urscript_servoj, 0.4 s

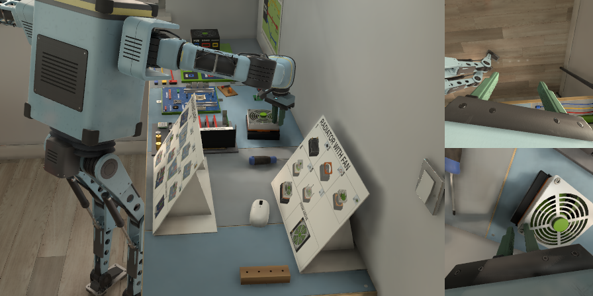R joints 89 67 -94 86 -96 70 30, 461 -479 76, 0 -1 -100, 18 98 -1, 21. L joints 119 104 -94 142 -86 98 -28, 239 420 262, 0 1 -100, 91 41 1, 82. Torso joints 480. Base. Camera -1086 -1296 1021, 70 49 -53, 58 -81 2
servoj([1.5489, 1.1762, -1.6372, 1.4998, -1.6741, 1.2171, 0.5250]) # right
rq_move(207) # right
servoj([2.0783, 1.8173, -1.6422, 2.4805, -1.5006, 1.7103, -0.4826]) # left
rq_move(64) # left
set_torso([0.480])
set_base([0.000, 0.000, 0.0000])

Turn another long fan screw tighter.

servoj([1.5514, 1.1802, -1.6275, 1.5172, -1.6738, 1.2273, 0.2316]) # right
rq_move(195) # right
servoj([2.0802, 1.8159, -1.6397, 2.4832, -1.4983, 1.7125, -0.4787]) # left
set_base([0.000, 0.000, 0.0008])
